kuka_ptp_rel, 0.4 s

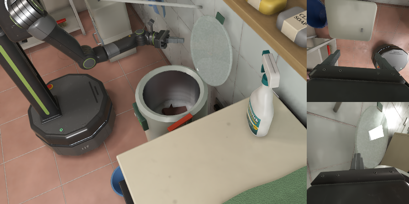R joints 20 -2 68 -96 -45 79, 672 -319 710, 77 -63 4, -62 -73 29, 0. L joints 0 76 96 76 -92 6, 394 564 769, 0 0 -100, 0 -100 0, 110. Torso joints 557. Camera 239 -1318 1696, 14 59 -80, 91 -39 -13

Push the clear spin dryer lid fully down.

R: PTP_REL {A1 10.52, A2 2.27, A3 -22.10, A4 -20.16, A5 -6.47, A6 22.29}
R: GRIP(0.2)
L: PTP_REL {A1 -0.10, A2 0.11, A3 0.09, A4 0.09, A5 0.11, A6 0.06}
